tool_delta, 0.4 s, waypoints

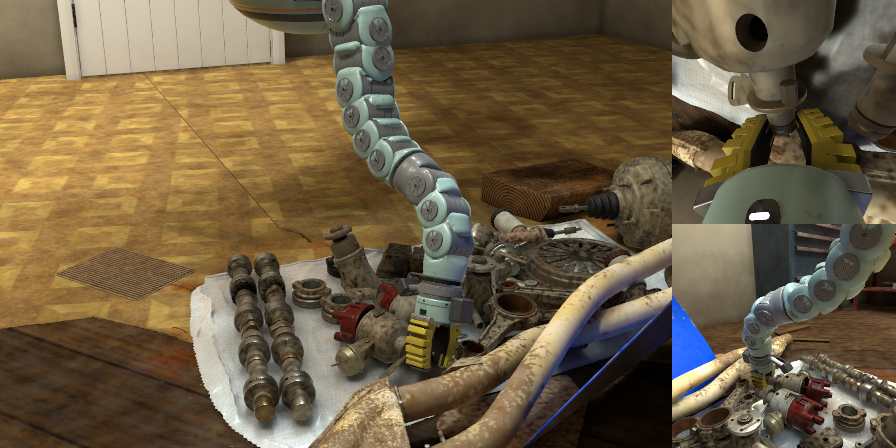R 135 698 1211, -16 92 -35, 71 36 60, 24. Camera 741, 0 36 93, 100 1 0

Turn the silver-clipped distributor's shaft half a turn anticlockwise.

R502499500512499498512
